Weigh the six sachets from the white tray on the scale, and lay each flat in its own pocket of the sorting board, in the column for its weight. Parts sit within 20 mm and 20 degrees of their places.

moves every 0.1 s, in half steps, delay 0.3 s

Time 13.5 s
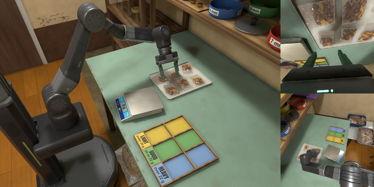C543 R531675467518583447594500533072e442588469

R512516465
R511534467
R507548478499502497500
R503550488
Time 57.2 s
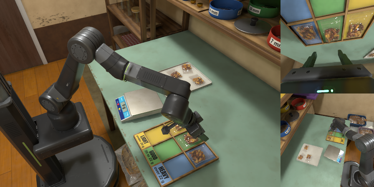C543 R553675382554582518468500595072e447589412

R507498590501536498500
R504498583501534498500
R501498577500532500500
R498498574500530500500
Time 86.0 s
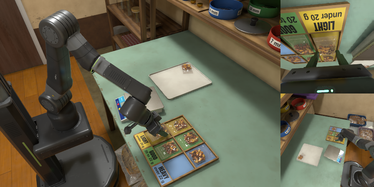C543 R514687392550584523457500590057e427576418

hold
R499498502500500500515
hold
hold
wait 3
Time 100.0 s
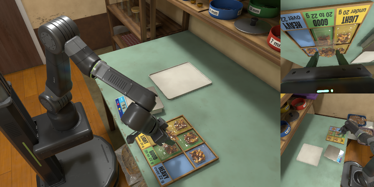C543 R520675371551582524458499591057e429579410

R514544466
R506544487
R501534498
R497522501
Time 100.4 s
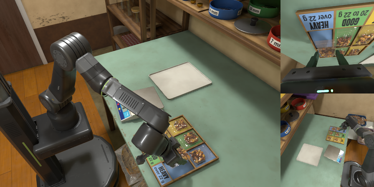C543 R528680354551582524458499591057e438588399

R497508501
hold
hold
hold
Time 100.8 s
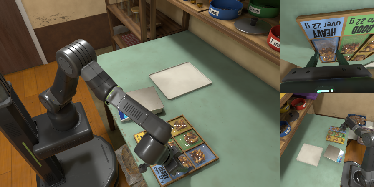C543 R529688352551582524458500591057e442592396

hold
hold
R497498501
hold
hold
hold
R499498502500500500515
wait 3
R497488501
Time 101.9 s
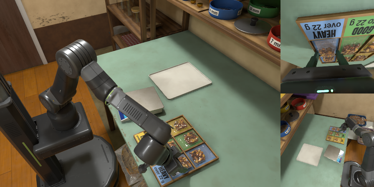C543 R529688352551582524458500591057e442592396

R497466501
R492440497
R483422494
R471416489
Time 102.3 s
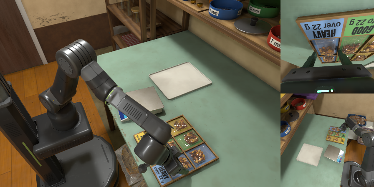C543 R529687352551582524458500591072e441591396

R465416485
R461422483
R463434484
R467446489
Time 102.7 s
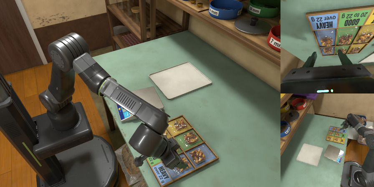C543 R525672351551582524458500591072e435586399

R473456490
R481470493
R492486497
R497496501
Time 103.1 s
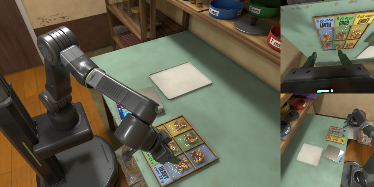C543 R517657347551582524458500591072e428582401

hold
hold
hold
hold
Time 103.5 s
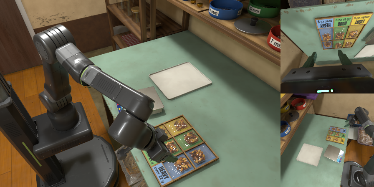C543 R515653346551582524458500591072e426581401

hold
hold
hold
hold
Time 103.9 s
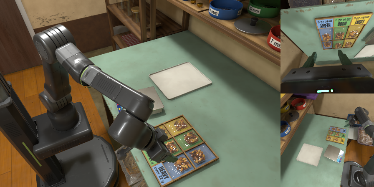C543 R515653346551582524458500591072e426581401

hold
hold
hold
hold
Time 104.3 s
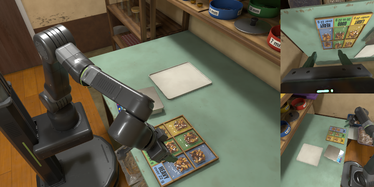C543 R515653346551582524458500591072e426581401

done
